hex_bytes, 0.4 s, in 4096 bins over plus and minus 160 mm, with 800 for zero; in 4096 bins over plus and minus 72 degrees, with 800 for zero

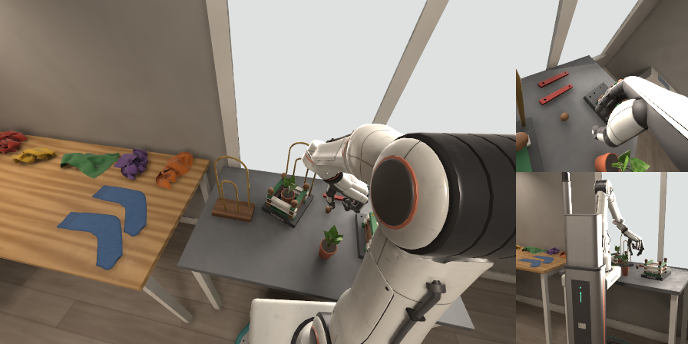R 312 636 467, 1 100 -1, 100 -1 3, 32, tips 21 40 177, 33 93 178, 9 93 178, -14 57 94, -30 55 84. Base. Camera 791, 0 70 71, 100 0 0

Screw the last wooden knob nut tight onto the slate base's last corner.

AFC83DB348027FB67FC2F800800800800800800800800800800800800800800800800800800
